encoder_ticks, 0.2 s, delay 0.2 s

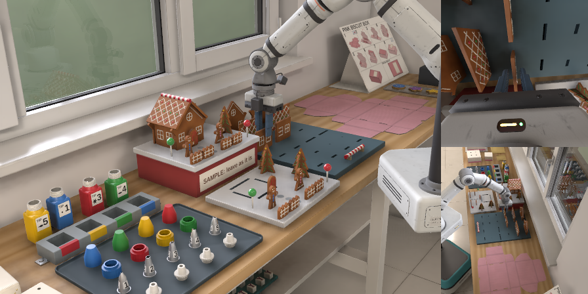R joints -55 41 91 0 47 100, 398 485 77, 0 0 -100, -70 -72 0, 24. Torso joints 459. Base. Camera -1150 702 639, 93 -5 -36, -7 -100 -4
1420,2519,3088,2047,2582,3181,24,459,0,0,2048

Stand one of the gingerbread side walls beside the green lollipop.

1420,2519,3088,2047,2583,3181,7,459,0,0,2048
